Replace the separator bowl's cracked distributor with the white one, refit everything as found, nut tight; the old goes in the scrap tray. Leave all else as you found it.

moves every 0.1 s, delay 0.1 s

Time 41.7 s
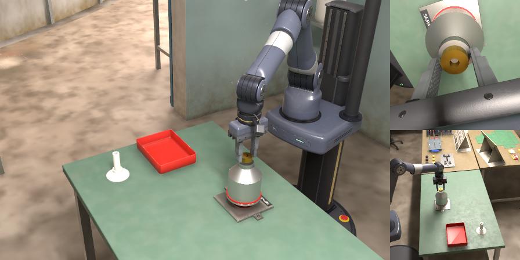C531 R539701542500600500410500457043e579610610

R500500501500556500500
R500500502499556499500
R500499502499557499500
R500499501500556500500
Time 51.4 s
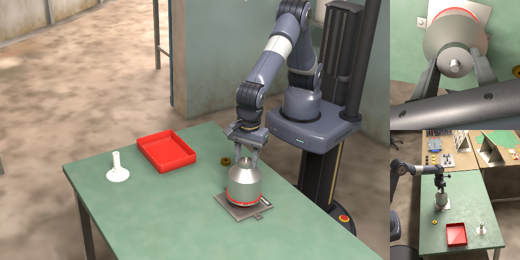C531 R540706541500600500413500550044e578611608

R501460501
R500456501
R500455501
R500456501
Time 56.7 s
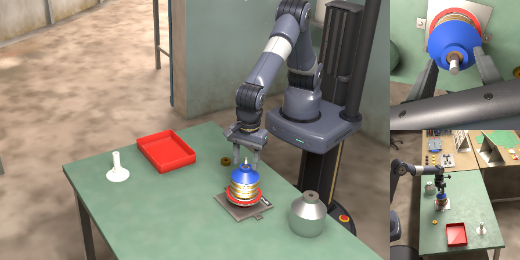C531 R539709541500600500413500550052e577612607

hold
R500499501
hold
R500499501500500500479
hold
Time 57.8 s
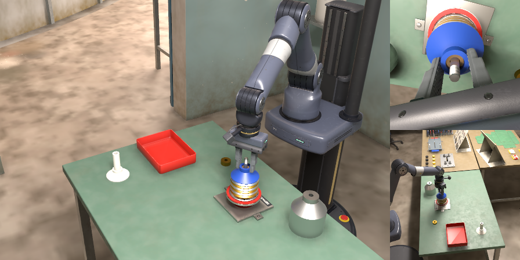C531 R539711541500600500413500550035e577612607

R500479501
R501467501
R501460501
R501460498
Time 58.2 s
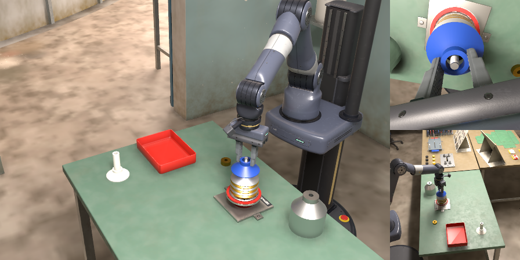C531 R539703541500600500413500550035e579610609

R503466493500499500500
R508480481500496500500
R512495470500494500500
R516512462500494500500
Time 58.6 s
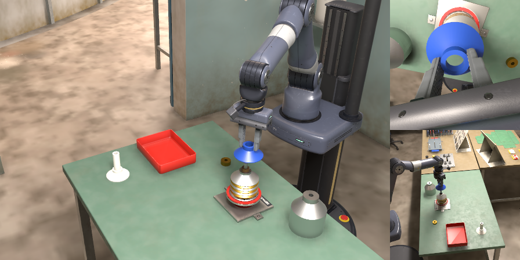C531 R541689537500600500412500548035e581609610

R517523459500494500500
R516532461499494500500
R514538464499494500500
R513542469499495500500
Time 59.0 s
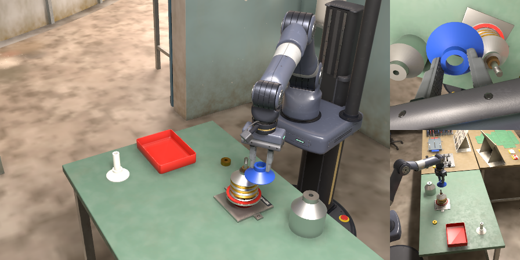C531 R548698520500600501408499539035e580620596

R511546473499496500500
R509547479499497500500
R507549484
R504545490499499500500
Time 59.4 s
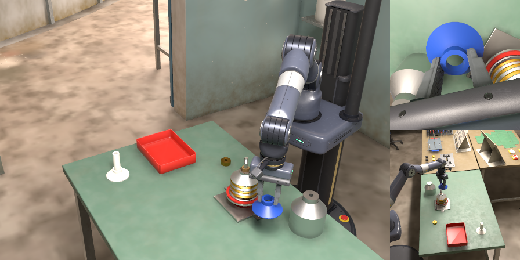C531 R553719507500600500406500533035e580634584

R502538495
R501529499
R500520501
R500509502
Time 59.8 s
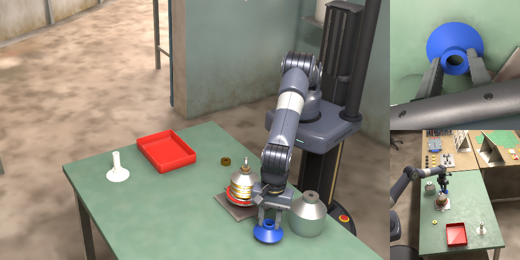C531 R554736504500600500405500532035e580644579

R500501502500500500517
R500499501
hold
hold
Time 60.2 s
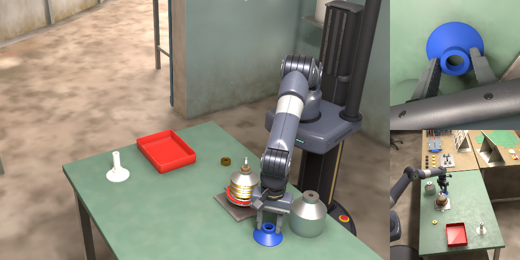C531 R554739504500600500405500532047e579645578

hold
hold
R500491501
R498482502500500500487
R490478508499502500500
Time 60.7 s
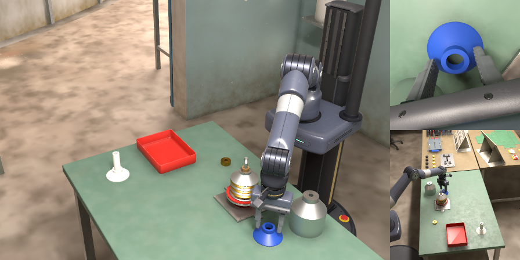C531 R554736504500600500405500532052e580645578

R479479515497504501500
R468481522496507501500
R461482527496508501500
R456485530496509502500
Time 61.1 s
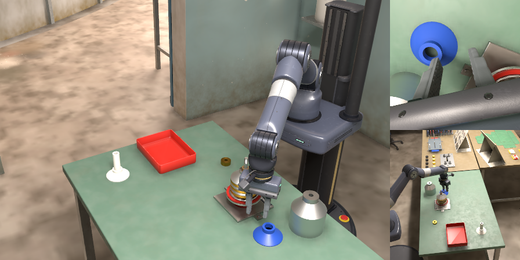C531 R544728511499600496408500539039e576636584

R454486531496510502500
R454488531496510502500
R455489530497510503500
R454490531497510503500
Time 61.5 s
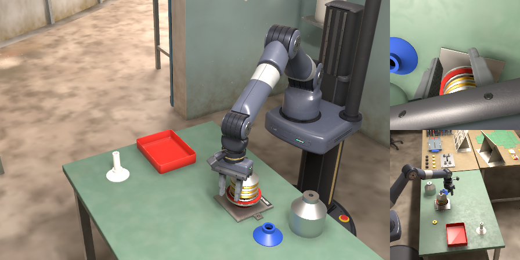C531 R524722524495599490415500552039e569628594

R454491531496510503500
R454492532496511503500
R454492532497511503500
R454492531497510503500
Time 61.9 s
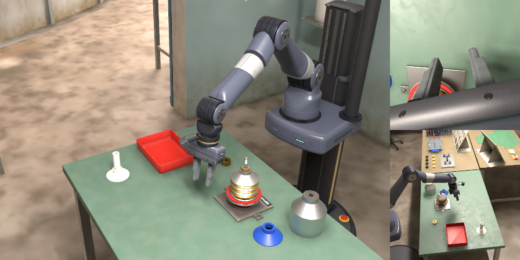C531 R504719537489598486424500565039e561624603

R453493531497510504500
R453494531497510504500
R454494531497509504500
R453494532497509504500
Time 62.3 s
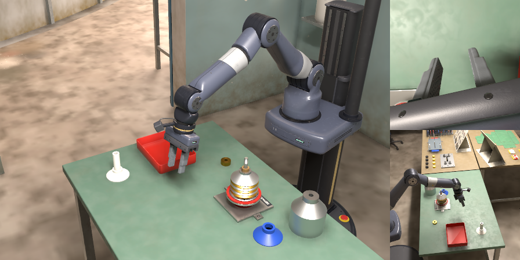C531 R483716550482597484435500576039e554624610

R453495532497510504500
R454496531497509504500
R453496532498509504500
R453497532498509504500
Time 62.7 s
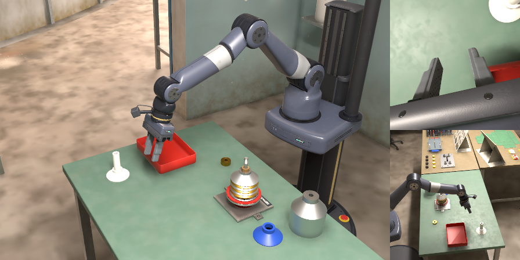C531 R463715564474595483445500584039e546627616

R454497531498508504500
R459497529498507504500
R465498524498506504500
R475498517499504503500
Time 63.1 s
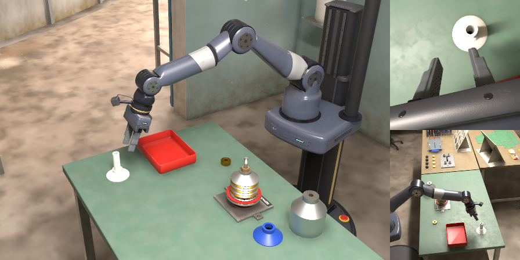C531 R444714577467593484456500590039e537634622

R485499511499503502500
R493499506
hold
hold
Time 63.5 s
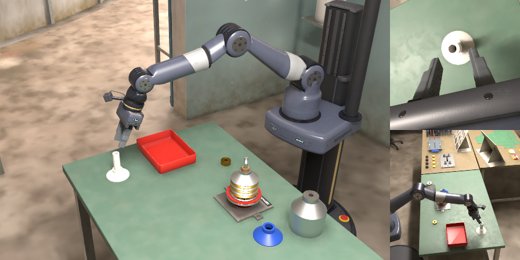C531 R437714581464592484459500591039e533638624

hold
hold
R501499500
R502499499
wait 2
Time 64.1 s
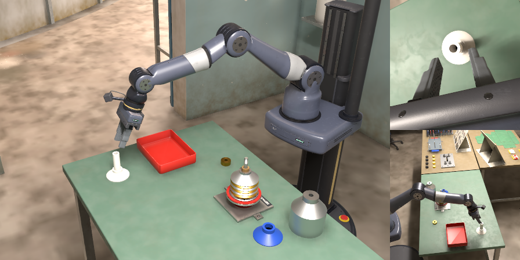C531 R438714581464592484459500591039e533638624

hold
R496504497
R491510494
R491518495
R494521497
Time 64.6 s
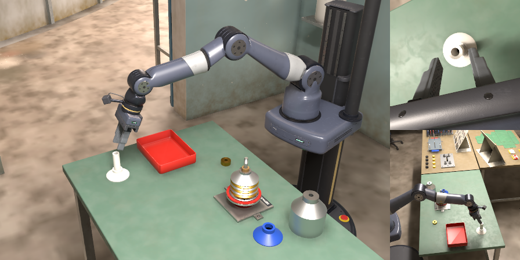C531 R436716579465592484459500591039e532642623

R498520499
R500516500
R501510501
hold
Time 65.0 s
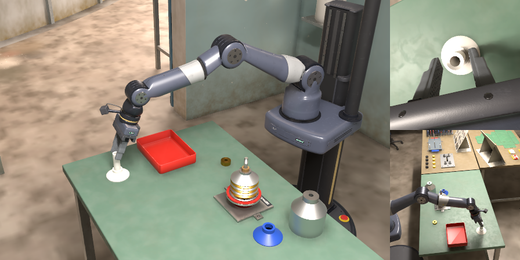C531 R434725578464592484459500591039e529647622

hold
R500498500500499500479
hold
R501499501
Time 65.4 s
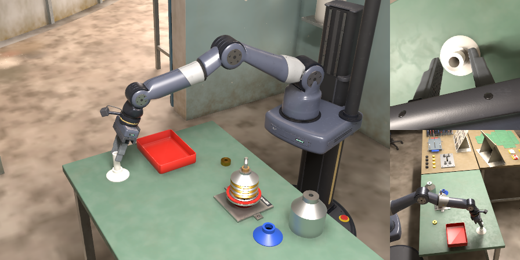C531 R434726578465592484458500591034e529648622

hold
hold
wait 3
R502490500
R505481499
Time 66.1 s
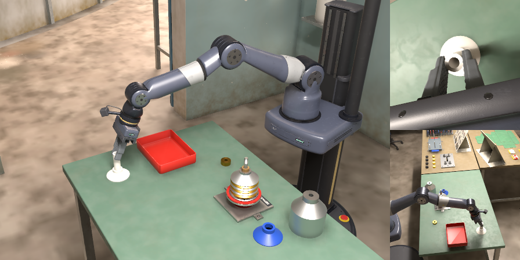C531 R434726579465592484458500591022e529648622

R516473495500499500500
R529473491500497500500
R541477487500495500500
R549484485500494500500
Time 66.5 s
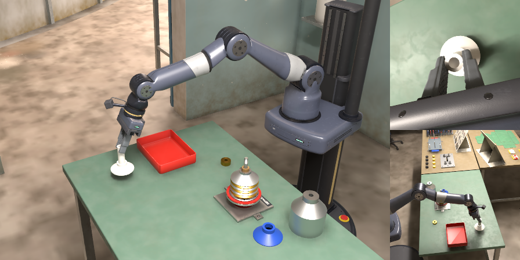C531 R440716576465592483457500590022e535638622

R552489484500494500500
R553494484500493499500
R553499484500492499500
R551503484500492500500
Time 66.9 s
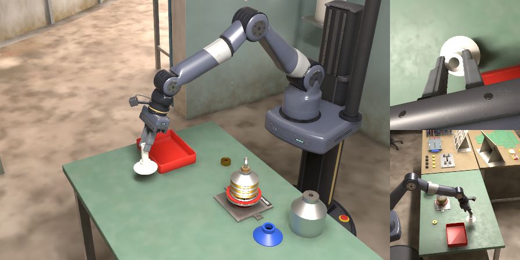C531 R462712569467592480448500585022e548622621

R551509484500493500500
R548514485500493500500
R539520488500494499500
R527524492500495499500
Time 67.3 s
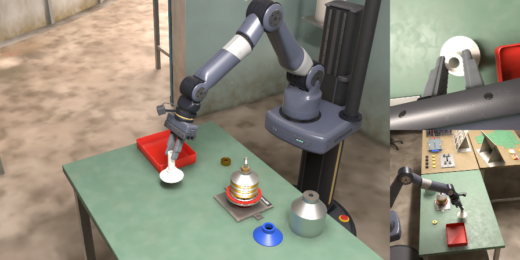C531 R484715562469592476439500579022e558615620

R514523497
R504517500
R500508500
R500502501500500500517
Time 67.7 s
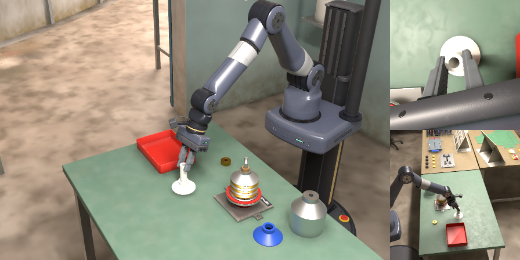C531 R491725559471592475435500576022e558616616

R501499501
hold
hold
hold
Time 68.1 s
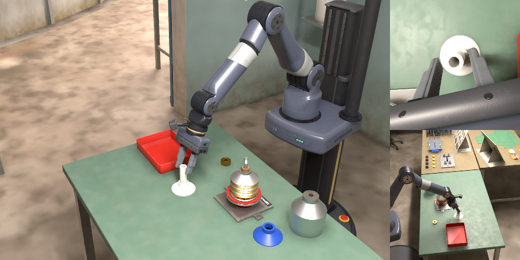C531 R491726559471592475435500576039e558617616

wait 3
R499499501
hold
hold
R501500501
hold
R501498501
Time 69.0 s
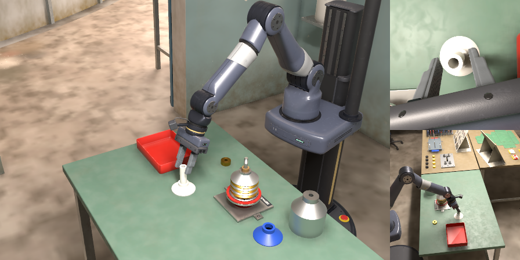C531 R491726559471592475435500576039e558617616

R500489501
R500478501
R501465500499500502500
R504455499497499503540
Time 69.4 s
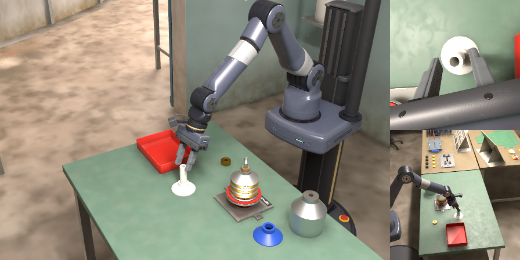C531 R491721559471592475435500576039e559615618

R508449498496499504540
R511446496496498504540
R517446493497497504540
R522450492497496504540
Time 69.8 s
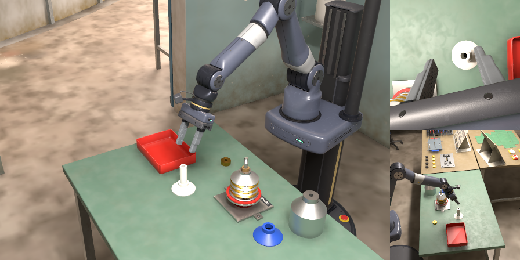C531 R494700558466589470434500575058e569606625

R529454490496494504539
R534458487496493504500
R541467484496492504500
R546479483496491503500
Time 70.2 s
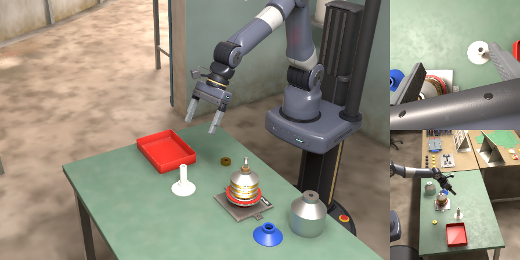C531 R506679553463585462428500569094e582598632

R549496482495490503500
R547513483495490503500
R540529485495491503500
R532541488495492503500
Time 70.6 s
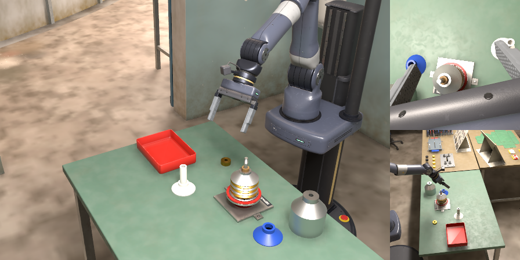C531 R526677545465580452419500559106e592595637

R522548491496494503500
R515551494495496502500
R510553496495498502500
R506552498496499503500
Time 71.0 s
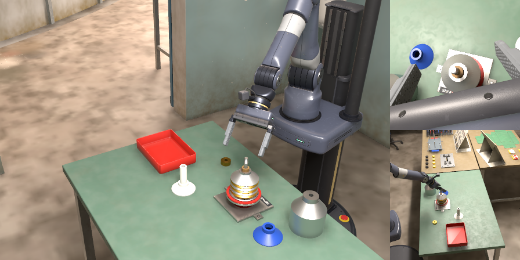C531 R537697540466575443414500551106e589598629

R504545499497499502500
R502539500497500501500
R500534500
R500533501
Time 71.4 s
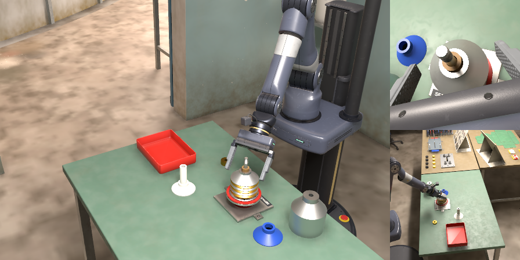C531 R538718539465571439413500550106e582605616

R500525501
R500518501
R500508501
hold
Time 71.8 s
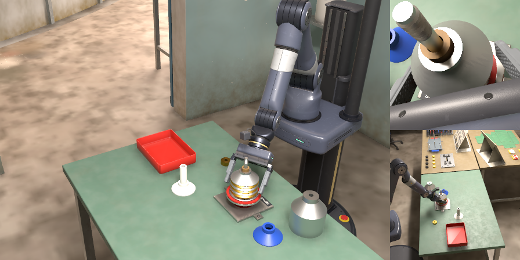C531 R538729539465571439413500550106e578611608

hold
R500499500
R500500500500500500460
R501500500500500501460
R501500501500500501460
